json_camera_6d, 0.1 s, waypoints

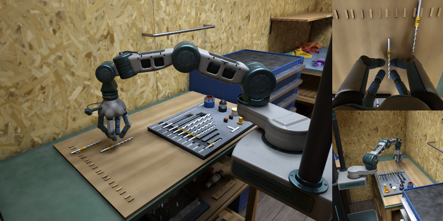R -205 97 997, 4 91 41, 5 -41 91, 26, tips 0 -22 158, 23 0 157, 0 23 158, -22 0 157. Base. Camera 567, -3 -91 -42
{"arm": {"position": [-0.205, 0.097, 0.997], "rotation": [-0.998, 0.015, 0.057, 0.046, -0.412, 0.910], "gripper": 0.026, "thumb": [0.000, -0.022, 0.158], "index": [0.023, 0.000, 0.157], "middle": [0.000, 0.023, 0.158], "ring": [-0.022, 0.000, 0.157]}, "base": [0.000, 0.000, 0.000]}

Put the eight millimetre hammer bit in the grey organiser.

{"arm": {"position": [-0.230, 0.108, 0.982], "rotation": [-0.999, 0.008, 0.053, 0.045, -0.415, 0.909], "gripper": 0.026, "thumb": [0.000, -0.023, 0.157], "index": [0.024, 0.000, 0.158], "middle": [0.000, 0.023, 0.158], "ring": [-0.022, 0.000, 0.157]}, "base": [0.000, 0.000, 0.000]}
